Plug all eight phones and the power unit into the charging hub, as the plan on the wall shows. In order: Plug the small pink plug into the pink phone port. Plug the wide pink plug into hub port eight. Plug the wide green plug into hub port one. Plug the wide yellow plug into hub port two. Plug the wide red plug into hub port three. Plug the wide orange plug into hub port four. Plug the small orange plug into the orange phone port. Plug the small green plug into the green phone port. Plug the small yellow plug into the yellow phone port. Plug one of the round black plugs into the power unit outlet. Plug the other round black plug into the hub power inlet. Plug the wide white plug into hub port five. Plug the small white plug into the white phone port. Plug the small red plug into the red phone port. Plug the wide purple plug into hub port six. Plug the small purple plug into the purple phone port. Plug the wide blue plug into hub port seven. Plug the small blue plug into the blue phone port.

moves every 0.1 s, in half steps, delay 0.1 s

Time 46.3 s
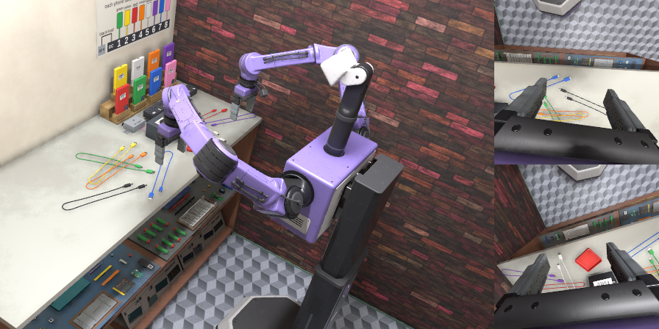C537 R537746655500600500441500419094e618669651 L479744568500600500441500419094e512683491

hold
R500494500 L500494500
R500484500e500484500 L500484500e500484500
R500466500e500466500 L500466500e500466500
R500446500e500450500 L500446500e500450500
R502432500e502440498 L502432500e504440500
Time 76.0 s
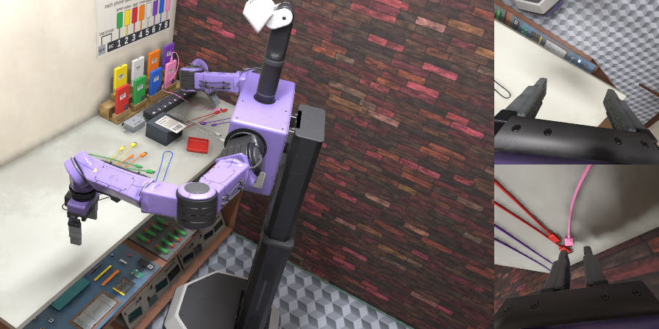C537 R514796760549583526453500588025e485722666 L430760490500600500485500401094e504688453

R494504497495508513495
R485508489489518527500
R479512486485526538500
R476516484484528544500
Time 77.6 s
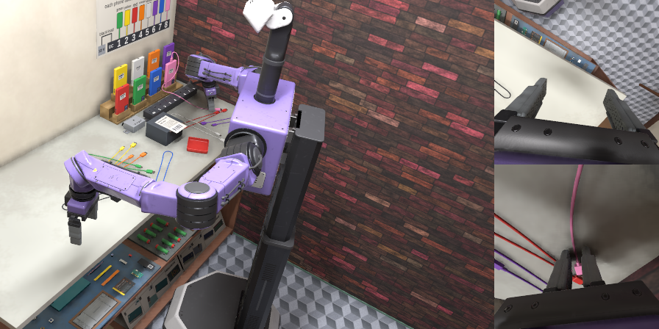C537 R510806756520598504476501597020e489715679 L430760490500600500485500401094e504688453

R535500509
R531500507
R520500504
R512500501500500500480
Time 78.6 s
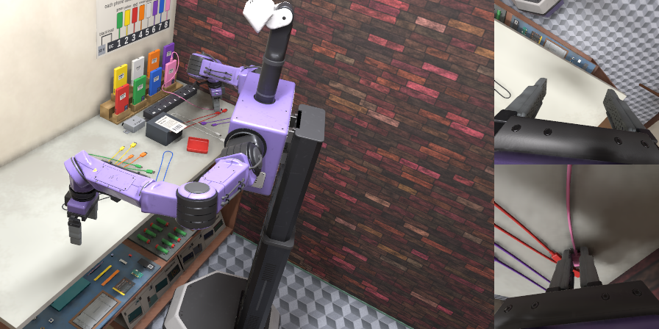C537 R516806758520598504476501597015e491715681 L430760490500600500485500401094e504688453

R481440508502502502500
R455406516517514508500
R434390526534530517500
R419392536549546530500
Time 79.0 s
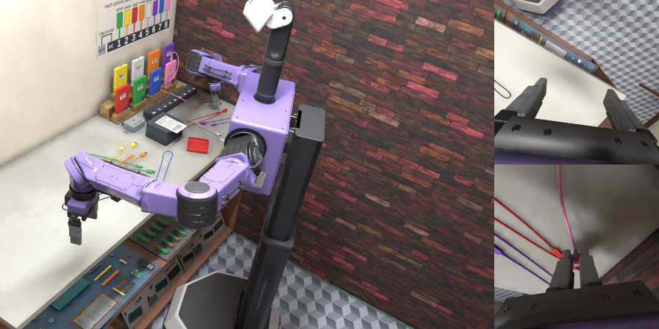C537 R512797759518598508479496598015e489711680 L430759490500600500485500401094e504688453

R418408544556554541500e466466437 Le500502500
R426434549555552555500e475474452 Le500500500
R437456552550546566500e485478471
R451476551543536572500e498480498
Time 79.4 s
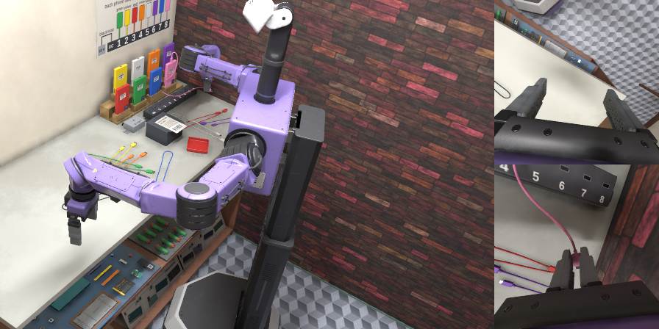C537 R499783766502595532510468594015e483704671 L430760490500600500485500401094e504688453

R462490548535526577500e508484517
R470500545528516582500e518496542
R476506542524508588500e532514561 Le500498500
R478510542519500595500
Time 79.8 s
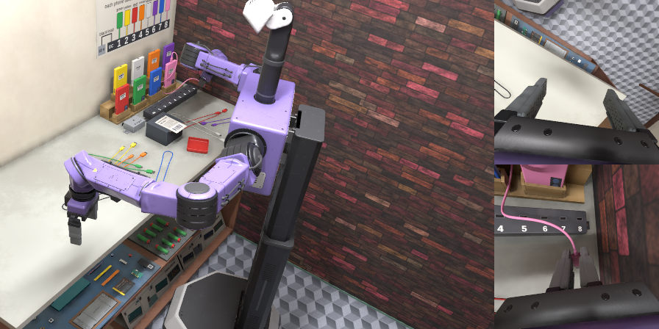C537 R493781773471581550538462584015e484701672 L430760490500600500484500401094e504688453

R482514542517494597500
R482516542513488599500
R480518544509484598500
R474520549504482590500
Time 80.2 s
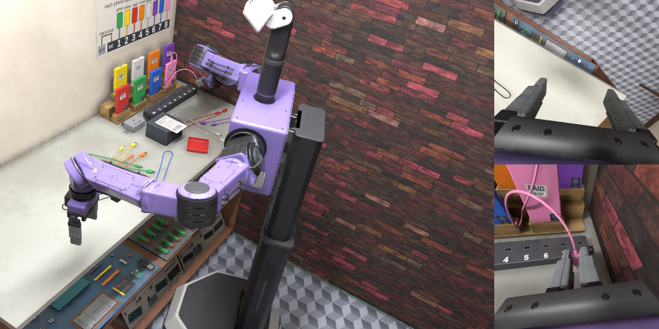C537 R489784779434553554551480583015e492708684 L430760490500600500485500401094e504688453

R467522553501482576500
R459518552501488552500
R454512547
R463506532501498512500
